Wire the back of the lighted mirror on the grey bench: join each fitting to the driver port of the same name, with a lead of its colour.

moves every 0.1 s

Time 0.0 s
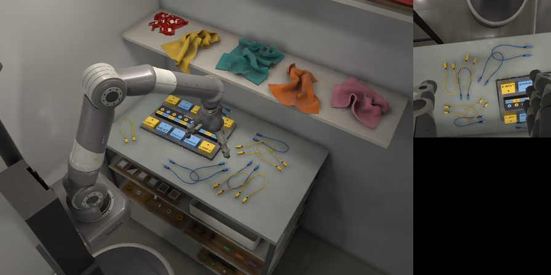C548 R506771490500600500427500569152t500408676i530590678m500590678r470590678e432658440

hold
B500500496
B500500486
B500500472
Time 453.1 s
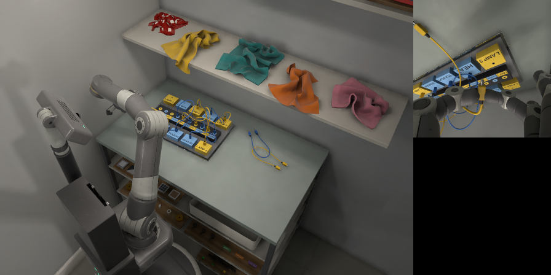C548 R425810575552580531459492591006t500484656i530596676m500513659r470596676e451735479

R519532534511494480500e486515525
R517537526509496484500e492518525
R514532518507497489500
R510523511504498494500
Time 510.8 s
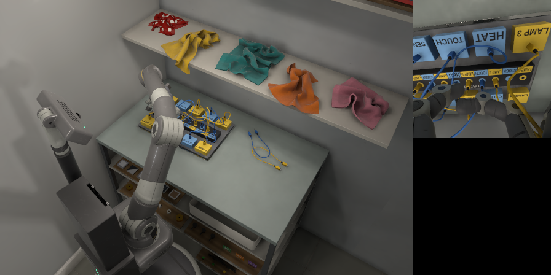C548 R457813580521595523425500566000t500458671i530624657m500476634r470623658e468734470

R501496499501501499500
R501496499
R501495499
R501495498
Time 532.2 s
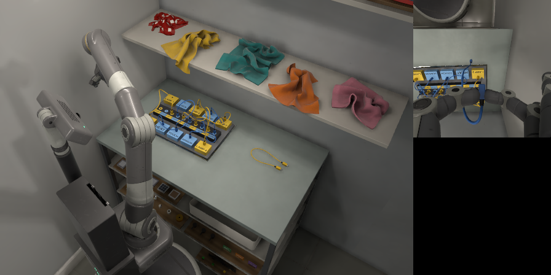C548 R405760557508598516421496561005t500485657i530607671m500513659r470604673e443726464

hold
hold
hold
hold
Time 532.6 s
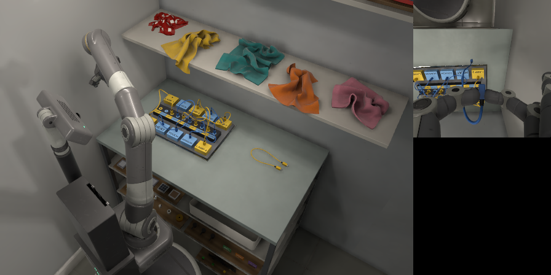C548 R405760557508598516421496561005t500485657i530607671m500513659r470604673e443726464

hold
hold
hold
hold
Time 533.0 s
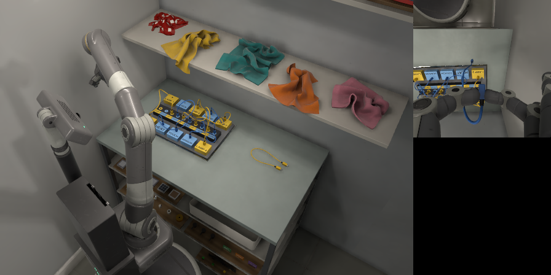C548 R405760557508598516421496561005t500485657i530607671m500513659r470604673e443726464

hold
hold
hold
Rt500513493i500505496m500479488r500505497
Ri500506495
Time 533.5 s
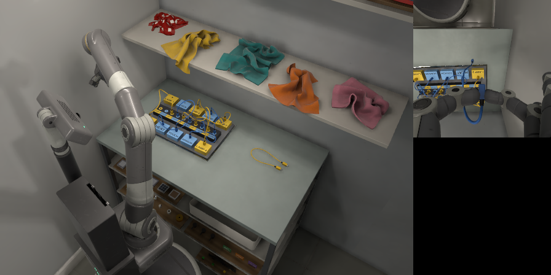C548 R405760557508598516421496561005t500485657i530609669m500513659r470606672e443726464

Ri500508494r500505497
Ri500511491r500505496
Ri500512490r500505496
Ri500511491r500507495
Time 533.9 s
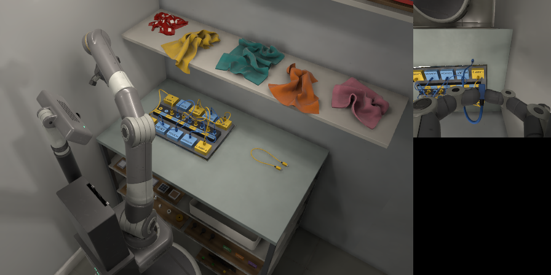C548 R405760557508598516421496561005t500485657i530621659m500513659r470611668e443726464

Ri500506495r500511492
Ri500503498r500510492
hold
hold
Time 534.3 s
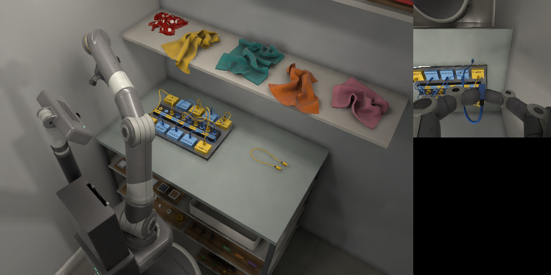C548 R405760557508598516421496561005t500485657i530625656m500513659r470620661e443726464

R508503498503505498500
R517508496506510496500e504491477
R528512494509516494500e499488465
R536517497511520492500e491488461
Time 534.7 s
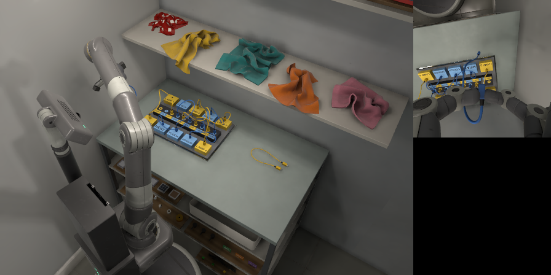C548 R414764555519595523433495574005t500485657i530624657m500513659r470620661e443723455

R536518508512517490500
R534518523511511489500
R530518536509506489500
R526518542508502489500
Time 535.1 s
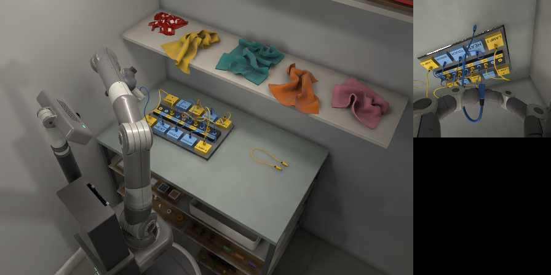C548 R429772566538587533444493583005t500485657i530624657m500513659r470620661e443722452

R524518545508499488500
R525517546508499488500
R525517546509500489500
R524518546509500489500e508515531
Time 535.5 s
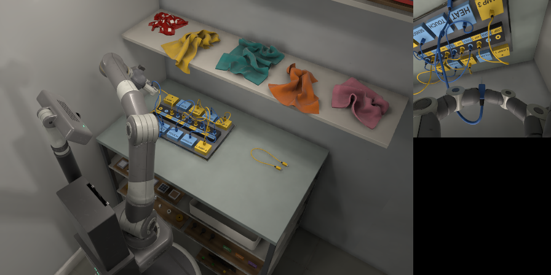C548 R440779584550576541444493582005t500485657i530624657m500513659r470620661e447727466

R522522541507501490500
R518528535505503492500
R511537524503506496500
R506546514501510500500
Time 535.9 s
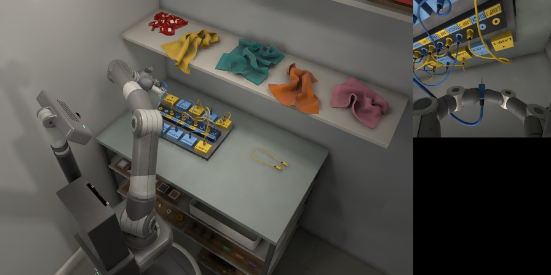C548 R448791599560568542448493585005t500485657i530624657m500513659r470620661e448735480

R504551508499513503500
R502553505498514505500e500526532
R502552503498512504500e502526529
R504548503498510504500
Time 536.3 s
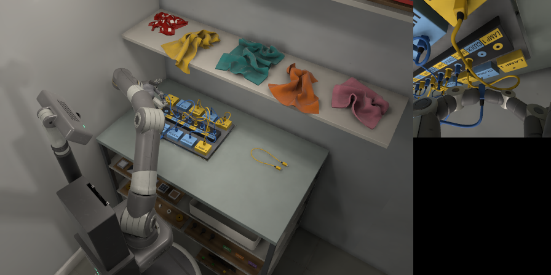C548 R450817601563573527468493595005t500485657i530624657m500513659r470620661e448746494

R503536502499506503500
R503523501500503501500
R502510500
hold
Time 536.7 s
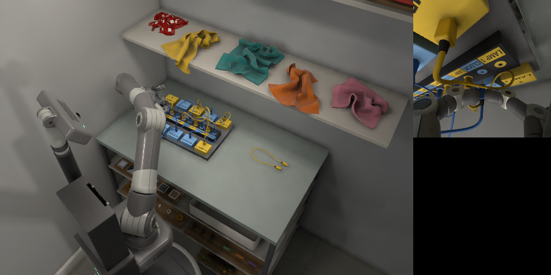C548 R451826602563574523473493596005t500485657i530624657m500513659r470620661e448751499

R500500500
hold
R500501500
R501505500
R501508501
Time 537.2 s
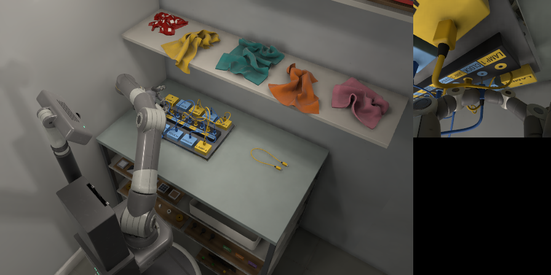C548 R451827602563574523473493596005t500485657i530624657m500513659r470620661e449751499

R501506501
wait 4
R501500500
hold
R500501500
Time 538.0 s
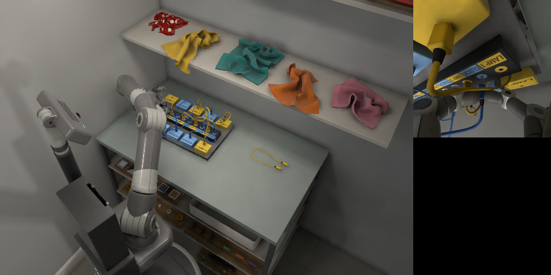C548 R451828602563574523473493596005t500485657i530624657m500513659r470620661e449752500

R500502500
R500503500
hold
R500501500
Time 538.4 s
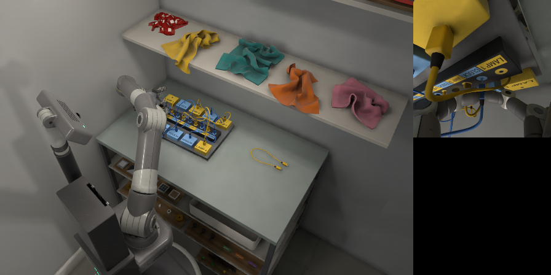C548 R451829602563574523473493596005t500485657i530624657m500513659r470620661e449752500

hold
hold
R500502500
R500503500
R500504500
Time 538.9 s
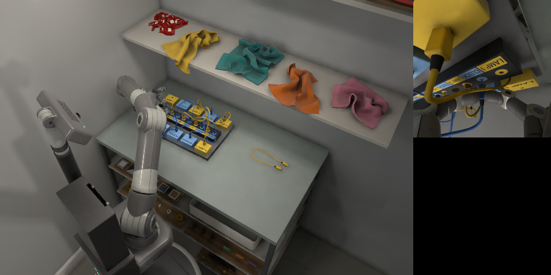C548 R451830602563574524473493596005t500485657i530624657m500513659r470620661e449752500

R500504500
hold
hold
hold
hold
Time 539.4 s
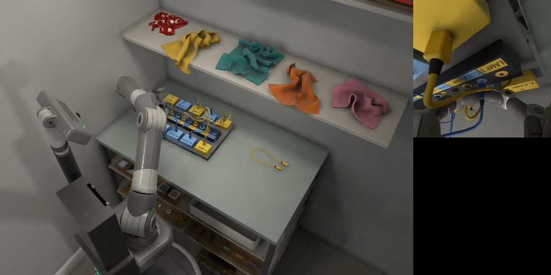C548 R451830602563574524473493596005t500485657i530624657m500513659r470620661e449753500

R500500500t500495501i500501499m500506501r500505496
R500499500t500494501m500507501
Rt500493501m500507501
R501499500500500501500t500496501m500505501
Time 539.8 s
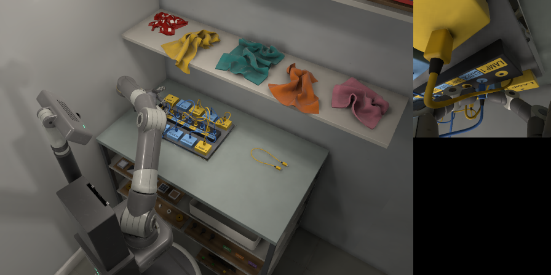C548 R451830602563574523473493596016t500479658i530624658m500519660r470625657e449752500

R501496501497500509500t500499501m500500501
R501492501494499518500t500501500m500498500
R502491502493498522500e528504496
R501491502494498521500e527506498
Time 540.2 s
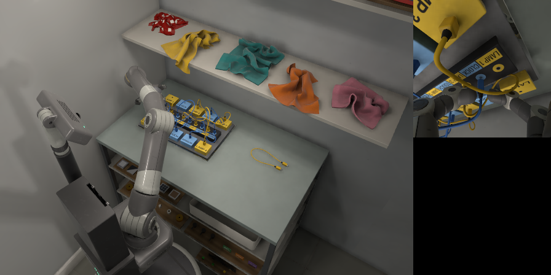C548 R451828602545587519473493596016t500479658i530624658m500518660r470625657e456753499

R501495501497499513500t500501500
R501498500499500505500
hold
hold
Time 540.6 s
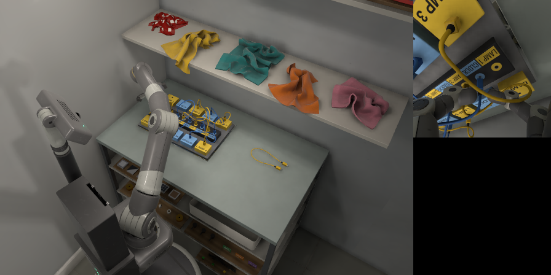C548 R451827603534593516473493596014t500480658i530624658m500518660r470625657e460754498

R501501500t500504500i500501499m500496500
R501502499m500495500
R501502499t500504500m500495500
Rt500504500m500495500
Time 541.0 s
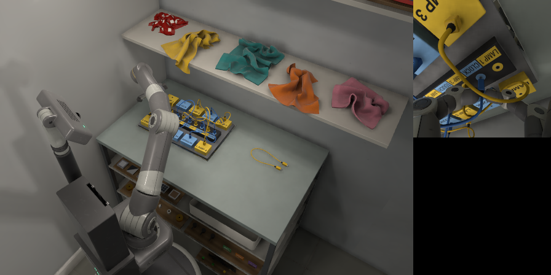C548 R451827602534592516473493596006t500484658i530623659m500513660r470625657e461754498

Rm500495500
Rt500499500m500499500
Rt500507496i500500499m500488493r500496503
R499501501t500514491i500497503m500477485r500493506
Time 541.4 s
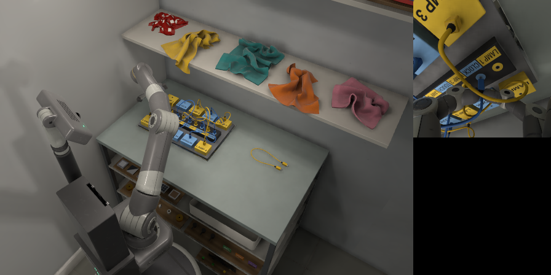C548 R451827602534592516473493596004t500484658i530621660m500511660r470623659e461754498

R499503501t500520487i500493505m500470477r500493506
R500506500i500492506r500492506
R501509500i500492506r500492506
R501511501i500492505r500492506
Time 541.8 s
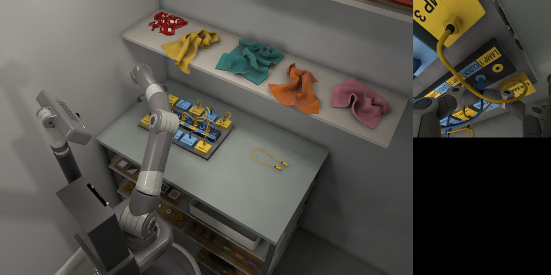C548 R451828602534592517473493596004t500485658i530612667m500511660r470613666e461754499

R501513501i500492505r500492505
R502515501i500493505r500492505
R502513501i500492505r500492505
R503516502i500495503r500492505
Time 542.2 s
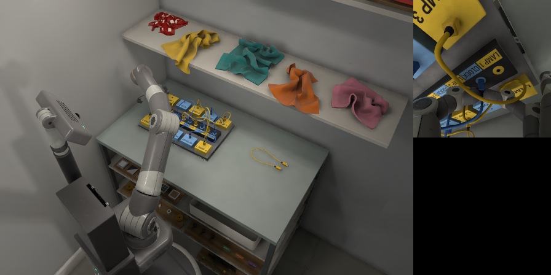C548 R451829602534592517473492596004t500485658i530605672m500512660r470605671e461755499

Ri500501499m500469478r500493504
Ri500500499r500496502
R502516502
Ri500496502r500498501
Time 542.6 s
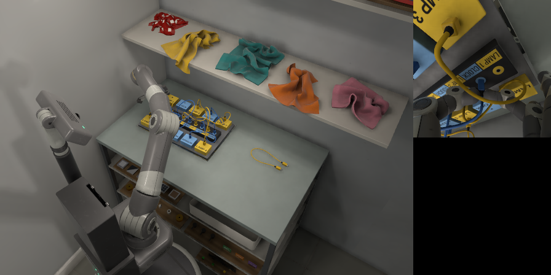C548 R451829602534592517473492596004t500484657i530602673m500512660r470599675e461755499

Ri500494503
R502515501
R502508501
R501501500
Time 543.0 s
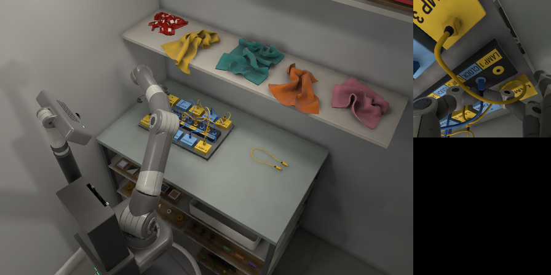C548 R451829602534593517473493596004t500484658i530596676m500511660r470597676e461755499

R501500500
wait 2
R501500500i500499500
R500499500t500514490i500506496m500478484r500507496
R499495500t500503496i500517491m500495494r500519488
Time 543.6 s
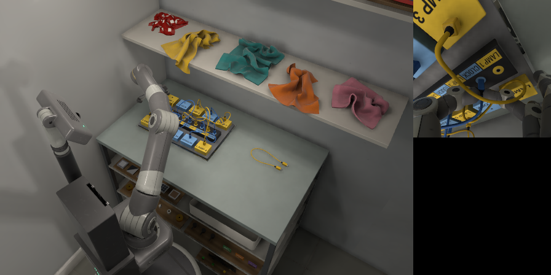C548 R451829602534593516473493596003t500485658i530596676m500511661r470598675e460754499

R498490499t500494499i500522487m500507499r500519488
R496482497t500493500m500510500r500516489
R493477495500499500500t500492501i500512491m500512502r500512490
R491473490500494501500t500496501i500509492m500506501e502487487
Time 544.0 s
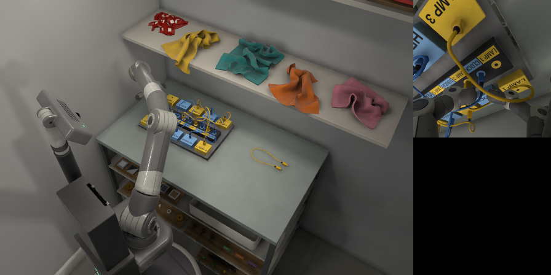C548 R449822601534592517472493596017t500479658i530618663m500519660r470619661e459751497

R490470483500489502500m500501500e509481477
R491472473500485504500e515475467
R489479465500483505500r500501499e519474459
R489492457499486506500e521476456
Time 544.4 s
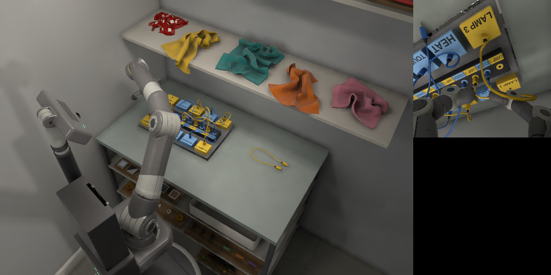C548 R444811591525594524453490588020t500477658i530624657m500521660r470624657e464741483

R489505452499491508500e521480457
R491516453498493509500e522486461
R494524455496493510500
R498531462495493511500
